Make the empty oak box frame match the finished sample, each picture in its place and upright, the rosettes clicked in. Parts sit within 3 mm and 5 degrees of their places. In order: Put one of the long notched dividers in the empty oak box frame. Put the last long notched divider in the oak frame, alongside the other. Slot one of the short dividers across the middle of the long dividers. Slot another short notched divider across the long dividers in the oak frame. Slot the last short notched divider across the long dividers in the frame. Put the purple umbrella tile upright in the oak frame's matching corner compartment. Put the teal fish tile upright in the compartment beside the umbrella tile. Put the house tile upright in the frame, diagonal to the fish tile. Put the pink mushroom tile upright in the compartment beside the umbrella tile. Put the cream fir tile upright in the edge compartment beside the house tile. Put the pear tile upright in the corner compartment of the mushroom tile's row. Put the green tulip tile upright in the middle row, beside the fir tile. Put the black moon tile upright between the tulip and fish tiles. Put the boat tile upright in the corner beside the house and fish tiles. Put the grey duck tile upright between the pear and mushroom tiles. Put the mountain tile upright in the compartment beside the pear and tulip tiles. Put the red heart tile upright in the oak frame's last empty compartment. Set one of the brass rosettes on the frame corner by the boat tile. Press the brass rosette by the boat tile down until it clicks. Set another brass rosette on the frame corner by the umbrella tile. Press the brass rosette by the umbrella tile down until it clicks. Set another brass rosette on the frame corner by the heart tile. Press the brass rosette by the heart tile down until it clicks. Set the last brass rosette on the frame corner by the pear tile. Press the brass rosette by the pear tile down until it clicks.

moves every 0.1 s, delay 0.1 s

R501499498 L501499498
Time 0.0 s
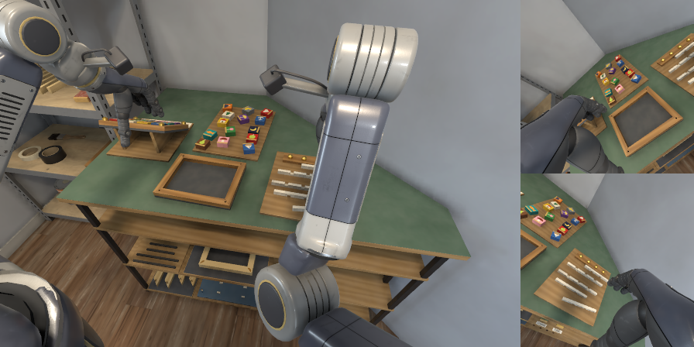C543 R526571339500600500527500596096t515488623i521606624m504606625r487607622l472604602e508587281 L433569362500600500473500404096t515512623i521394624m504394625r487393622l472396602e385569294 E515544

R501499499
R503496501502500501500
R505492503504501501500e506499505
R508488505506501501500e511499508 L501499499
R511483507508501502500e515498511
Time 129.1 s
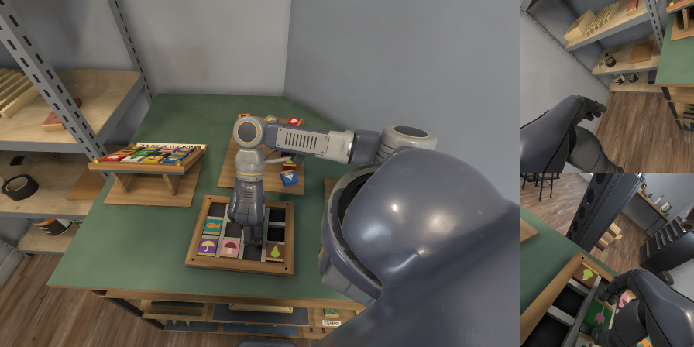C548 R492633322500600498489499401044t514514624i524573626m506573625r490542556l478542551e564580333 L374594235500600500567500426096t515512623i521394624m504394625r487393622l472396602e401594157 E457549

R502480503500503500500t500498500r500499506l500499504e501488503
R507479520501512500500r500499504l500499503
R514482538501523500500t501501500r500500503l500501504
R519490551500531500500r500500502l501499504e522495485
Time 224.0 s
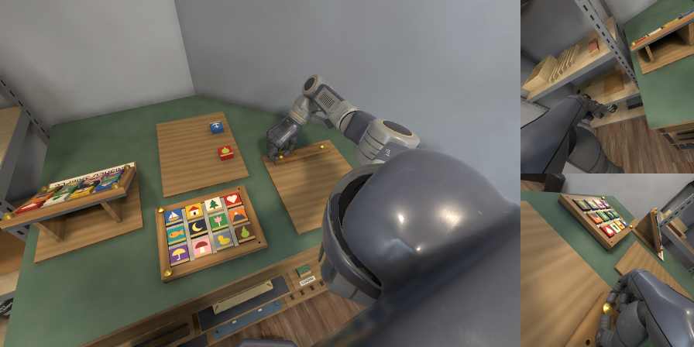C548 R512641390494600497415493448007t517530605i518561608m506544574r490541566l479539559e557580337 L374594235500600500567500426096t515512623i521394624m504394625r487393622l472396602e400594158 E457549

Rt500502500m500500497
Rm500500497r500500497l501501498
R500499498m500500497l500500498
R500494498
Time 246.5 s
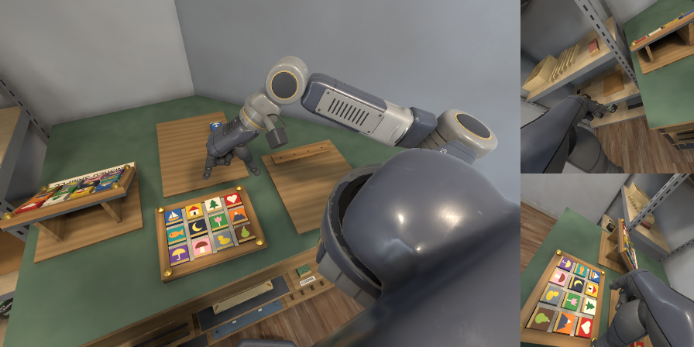C548 R479600338500600500400500492070t515487623i515601625m506544574r490541566l478539560e577569326 L374594235500600500567500426096t515512623i521394624m504394625r487393622l472396602e400594158 E457549

hold
hold
R501499499
hold
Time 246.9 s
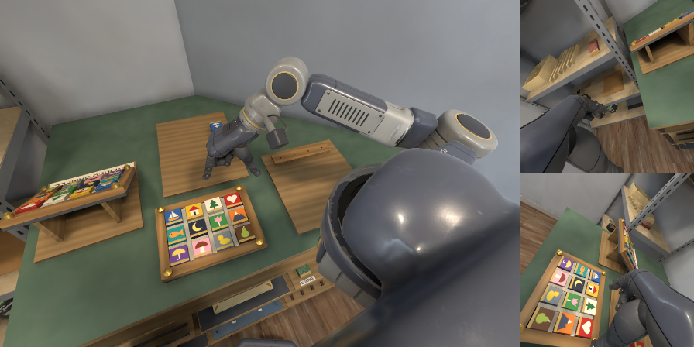C548 R479600338500600500400500492070t515487623i515601625m506544574r490541566l478539560e577569326 L374594235500600500567500426096t515512623i521394624m504394625r487393622l472396602e400594158 E457549

hold
hold
hold
hold
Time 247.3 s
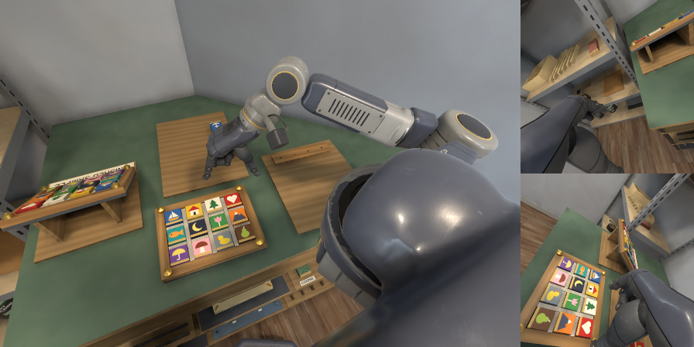C548 R479600338500600500400500492070t515487623i515601625m506544574r490541566l478539560e577569326 L374594235500600500567500426096t515512623i521394624m504394625r487393622l472396602e400594158 E457549

hold
hold
hold
hold
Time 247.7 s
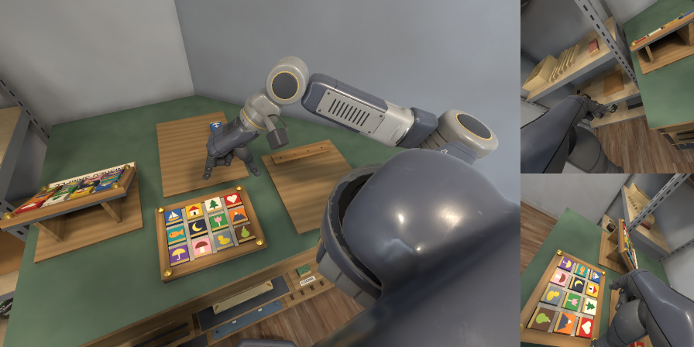C548 R479600338500600500400500492070t515487623i515601625m506544574r490541566l478539560e577569326 L374594235500600500567500426096t515512623i521394624m504394625r487393622l472396602e400594158 E457549

done
